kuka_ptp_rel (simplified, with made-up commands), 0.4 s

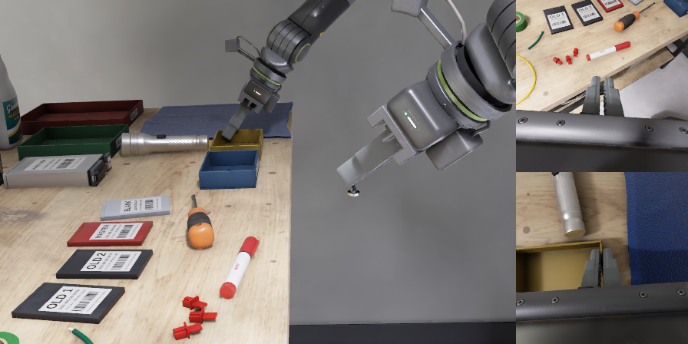R joints -35 62 93 -157 35 68, 278 -670 27, 41 -42 -81, -71 -70 0, 3. L joints 40 -7 67 43 -84 117, 625 -54 159, 13 -76 -64, -99 -17 0, 5. Torso joints 890. Camera 1096 345 356, -63 -72 -30, -74 67 -5

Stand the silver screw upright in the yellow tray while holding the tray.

R: PTP_REL {A1 -0.93, A2 1.33, A3 0.94, A4 0.06, A5 -0.01, A6 1.48}
R: GRIP(0.0)
L: GRIP(0.0)
